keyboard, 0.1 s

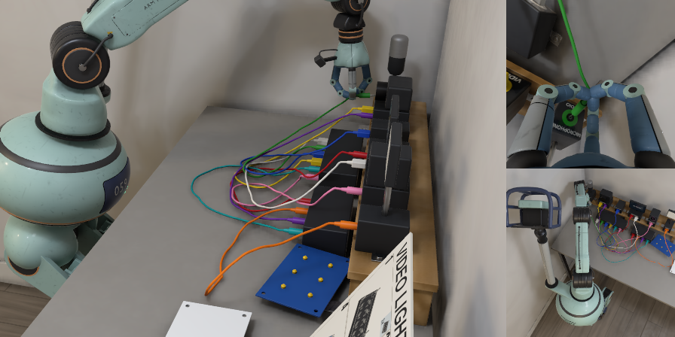R 270 554 1513, 12 99 -4, 11 2 99, 0, tips 0 -6 132, 8 2 132, -2 6 131. Base. Camera 652, 1 45 89, 100 -3 0

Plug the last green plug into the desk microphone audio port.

> d1 f1 s1 z8
